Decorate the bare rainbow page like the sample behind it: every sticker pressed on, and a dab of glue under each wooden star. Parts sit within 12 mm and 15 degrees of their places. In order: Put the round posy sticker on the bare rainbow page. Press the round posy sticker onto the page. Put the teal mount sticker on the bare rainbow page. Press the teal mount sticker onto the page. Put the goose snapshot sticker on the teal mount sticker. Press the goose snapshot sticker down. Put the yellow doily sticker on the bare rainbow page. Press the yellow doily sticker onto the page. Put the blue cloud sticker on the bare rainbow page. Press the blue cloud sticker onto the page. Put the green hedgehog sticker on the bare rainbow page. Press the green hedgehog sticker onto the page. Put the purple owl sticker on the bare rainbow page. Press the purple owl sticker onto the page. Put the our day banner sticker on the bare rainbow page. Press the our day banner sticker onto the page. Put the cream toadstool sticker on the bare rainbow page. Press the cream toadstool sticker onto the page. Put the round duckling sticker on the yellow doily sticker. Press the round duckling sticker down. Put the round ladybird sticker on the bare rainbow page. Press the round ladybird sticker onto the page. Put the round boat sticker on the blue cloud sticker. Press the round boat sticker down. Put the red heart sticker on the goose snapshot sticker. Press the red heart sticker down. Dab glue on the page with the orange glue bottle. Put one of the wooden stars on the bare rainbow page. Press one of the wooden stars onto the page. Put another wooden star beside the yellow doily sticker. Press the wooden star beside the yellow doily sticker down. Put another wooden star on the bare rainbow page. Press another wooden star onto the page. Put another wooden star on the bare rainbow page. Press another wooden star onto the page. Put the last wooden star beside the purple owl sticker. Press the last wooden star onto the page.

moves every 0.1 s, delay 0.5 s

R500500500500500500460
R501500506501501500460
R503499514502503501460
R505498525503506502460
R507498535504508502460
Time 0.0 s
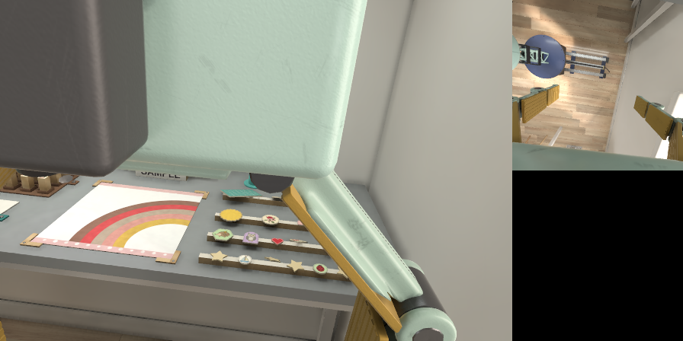C523 R493549277500600500600500493176e417376296

R508498544505509503460
R509497549506510503460
R510497551507511503460
R509496551507511503467
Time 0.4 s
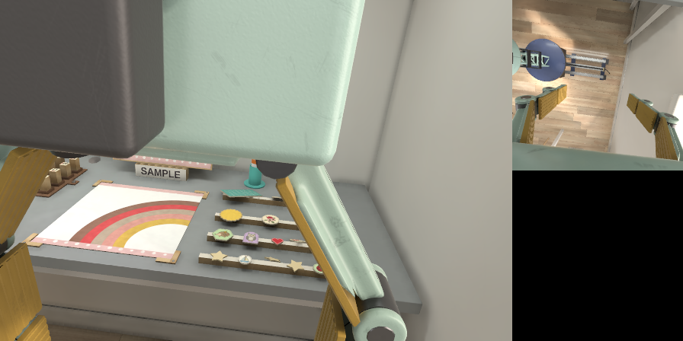C523 R494549283499600502599502488135e418376298

R509497552507511504500
R510497552508511504500
R510497551508510504500
R509497551508511505500
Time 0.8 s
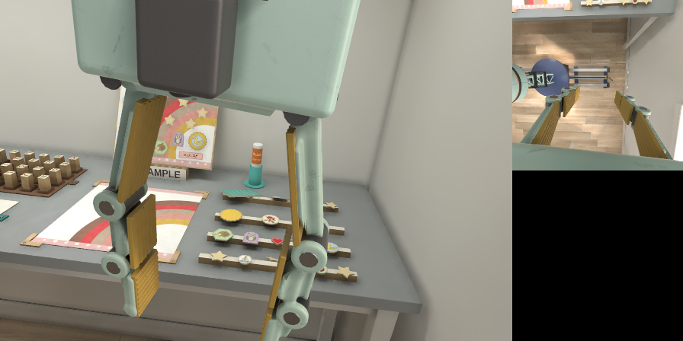C523 R497548303495599509596507473077e421377306

R510496552507511505500
R510496551507511505500
R510496551507511505500
R510498552507511505500
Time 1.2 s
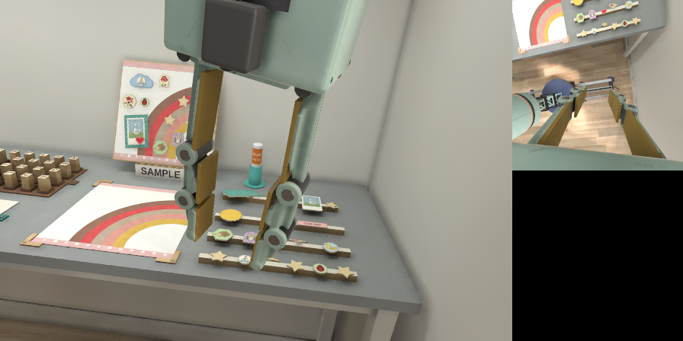C523 R500546326490598518590516459058e425380314

R510497552508510505500
R510496552508510505500
R510497551507511506500
R511497552507511507500
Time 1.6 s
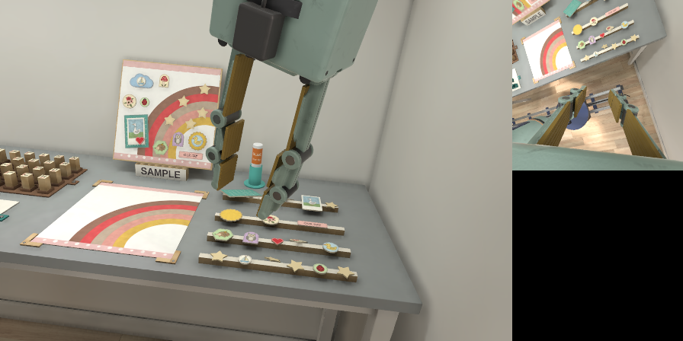C523 R504545349486596526580526446058e430383322

R509497547506510506500
R508497541506508505500
R506497532505507504500
R505499522504505503500
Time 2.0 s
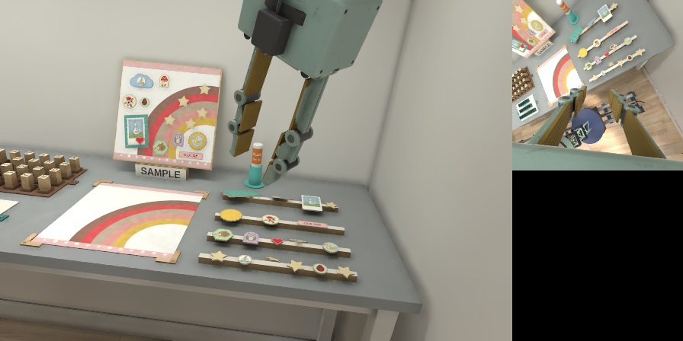C523 R507543372482592535568537437058e435387330

R503499513503503501500
hold
hold
hold
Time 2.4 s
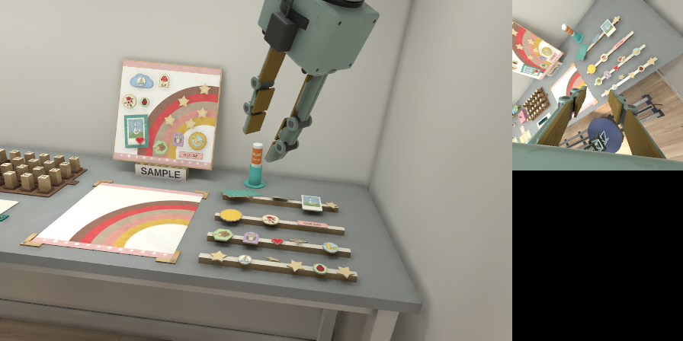C523 R510542390479588542556546431058e439392337

hold
R500502500
R500508500e501509499
R500516500e500517499
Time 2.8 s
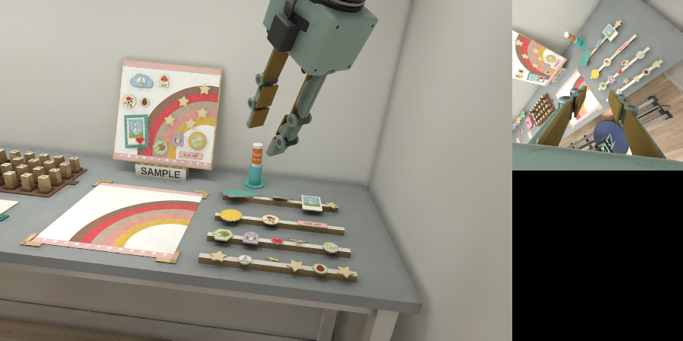C523 R510542393479587544554548431058e439392338

R500523500e501523499
R500527500e503524500
R500524500e502522500
R500521500e501520499
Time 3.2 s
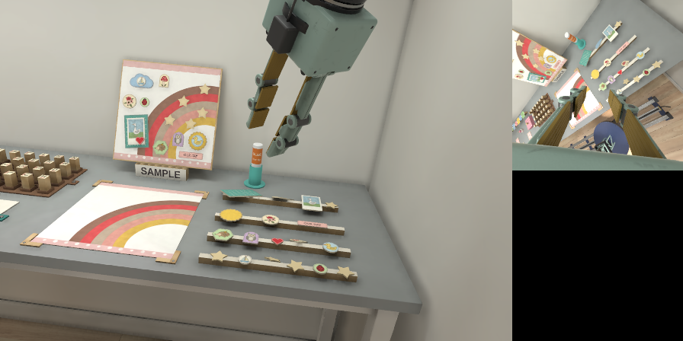C523 R511543393479587545554548431058e440394338

R500518500e500519499
R500519500e500519499
R500519500e500519499
R500519500e500519499
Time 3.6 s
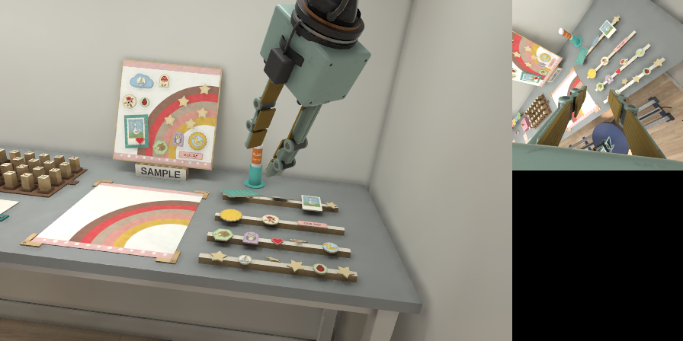C523 R510554393479587545554549431058e440404338

R500515500e498518499
R500507500e497512499
hold
hold
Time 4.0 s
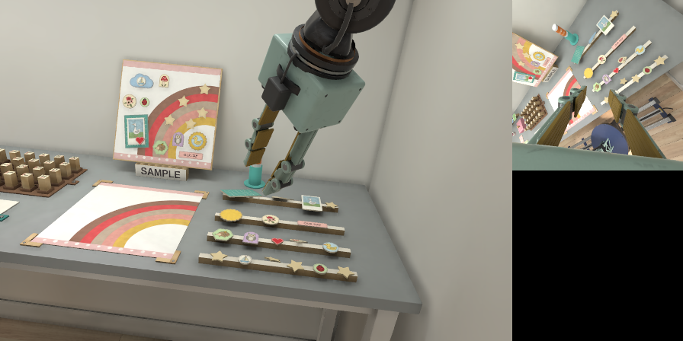C523 R510563393479587545554549431058e440412338

hold
R500502500
hold
R501502504498502501500
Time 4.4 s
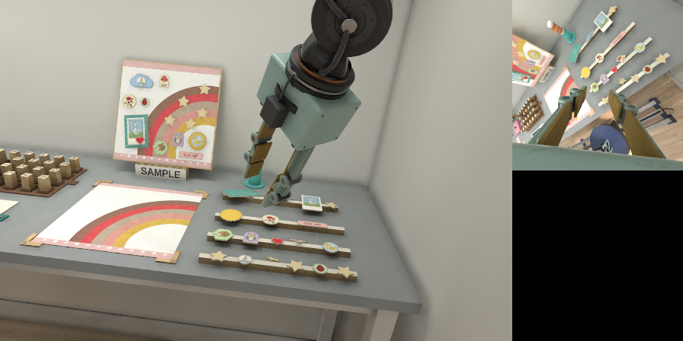C523 R510567393479587545554549431058e439417338

R502505509495505501500
R503509516493508501500
R504512521491509501500
R506515526490510500500
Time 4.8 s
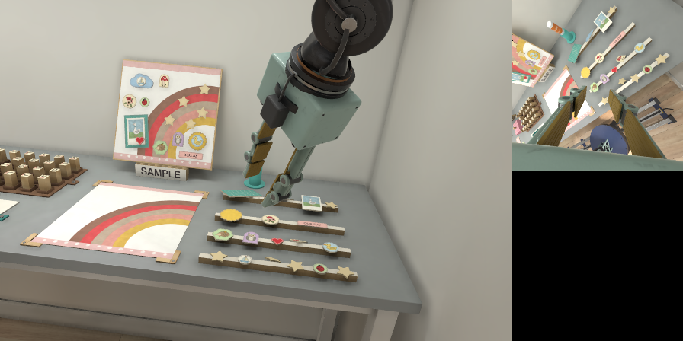C523 R511567393479587545554548431058e440417338

R507517530489511500500
R507517530489512500500
R507517530490513499500
R507516531490513498500
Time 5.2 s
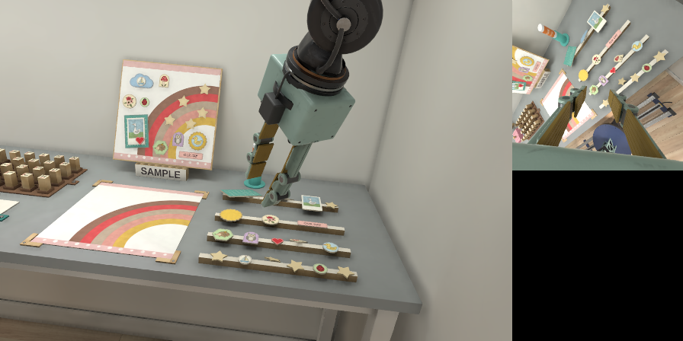C523 R512570399481591538545542421058e439418344

R506516530490512498500
R507518531491512497500
R507517529491512497500
R506519529491513496500
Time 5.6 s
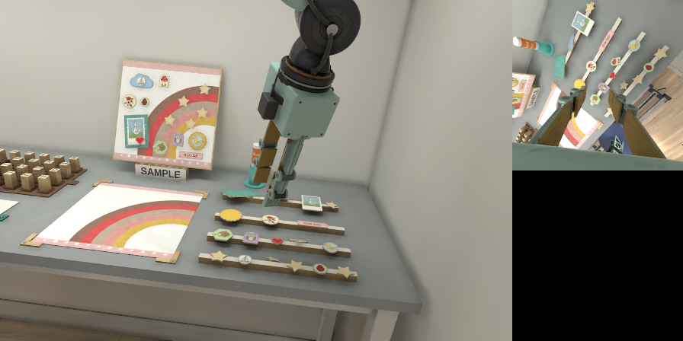C523 R515578412486596526529529409058e440423357

R506521528491513496500
R504521521492511496500
R504520514493510496500
R502517506496507497500
